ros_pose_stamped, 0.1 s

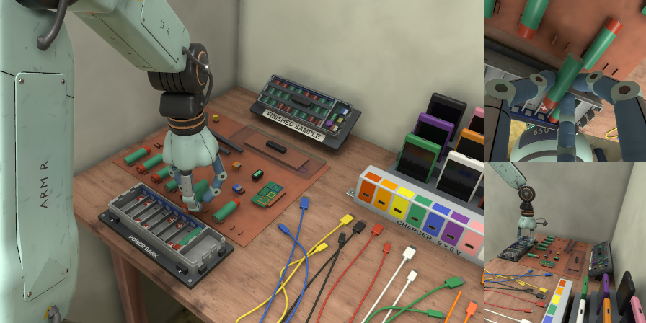R 334 -176 58, -8 -8 -99, -72 -69 11, 18, tips 0 -20 147, 13 9 145, -12 10 146. Camera -254 -161 608, 78 -12 -62, -13 -99 4
pose: {position: {x: 0.3345, y: -0.1763, z: 0.0584}, orientation: {x: 0.918, y: -0.393, z: -0.019, w: 0.052}}
gripper: {position: 0.0184}
thumb: {thumb_x: 0.0000, thumb_y: -0.0200, thumb_z: 0.1471}
index: {index_x: 0.0134, index_y: 0.0088, index_z: 0.1454}
middle: {middle_x: -0.0122, middle_y: 0.0097, middle_z: 0.1464}

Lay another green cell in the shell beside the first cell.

pose: {position: {x: 0.3050, y: -0.1535, z: 0.0579}, orientation: {x: 0.915, y: -0.392, z: -0.039, w: 0.089}}
gripper: {position: 0.0039}
thumb: {thumb_x: 0.0000, thumb_y: -0.0102, thumb_z: 0.1432}
index: {index_x: 0.0076, index_y: 0.0040, index_z: 0.1424}
middle: {middle_x: -0.0037, middle_y: 0.0021, middle_z: 0.1413}
